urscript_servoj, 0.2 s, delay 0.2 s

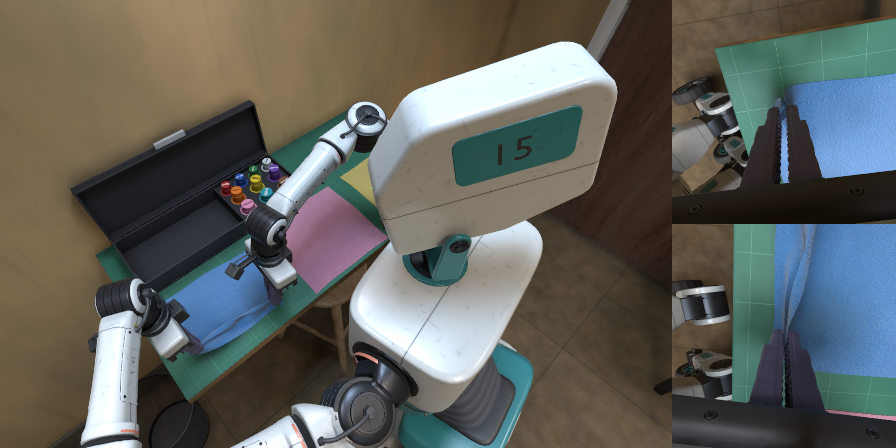R joints 105 -2 -98 91 -77 77 16, 370 109 802, 2 9 -100, 97 -26 0, 4. L joints 114 66 -107 108 -72 88 -61, 416 300 833, -3 -15 -99, 98 -20 0, 7. Torso joints 199. Base. Camera -20 366 1646, 38 -48 -79, -80 -60 -2
servoj([1.8263, -0.0317, -1.7086, 1.5944, -1.3423, 1.3379, 0.2857]) # right
rq_move(247) # right
servoj([1.9852, 1.1551, -1.8659, 1.8802, -1.2532, 1.5315, -1.0703]) # left
rq_move(240) # left
set_torso([0.199])
set_base([0.000, 0.000, 0.0000])

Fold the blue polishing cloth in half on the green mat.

servoj([1.8435, -0.0001, -1.6739, 1.5697, -1.3235, 1.3599, 0.2119]) # right
rq_move(244) # right
servoj([1.9885, 1.1193, -1.8528, 1.8341, -1.2374, 1.5474, -1.0779]) # left
rq_move(244) # left
set_base([0.000, 0.000, -0.0002])
